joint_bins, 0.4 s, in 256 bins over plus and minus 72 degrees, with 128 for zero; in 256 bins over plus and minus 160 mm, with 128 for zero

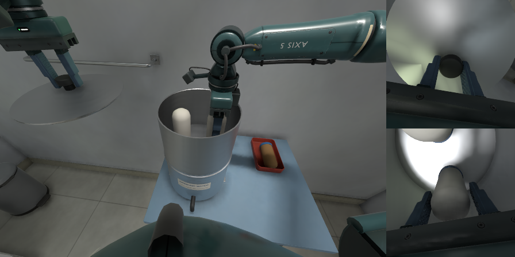R joints 116 34 -107 106 -69 83 -8, 424 -119 970, 0 0 -100, 97 -26 0, 64. L joints 121 44 -96 85 -68 106 -137, 476 244 1102, 0 -1 -100, 0 100 -1, 35. Torso joints 319. Base. Camera 112 -11 1252, 73 -9 -68, -13 -99 0

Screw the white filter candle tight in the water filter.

121 129 136 128 124 134 45 147 128 128 128 128 128 128 128 0 128 128 128 128
